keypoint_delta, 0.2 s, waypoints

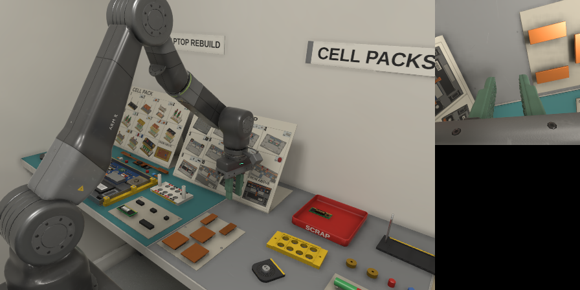R 65 469 831, 1 100 0, -75 1 -66, 29. Base. Camera 553, 1 35 93, 100 -3 0

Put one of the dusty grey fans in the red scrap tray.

R455500526498500500496499501 B500500500
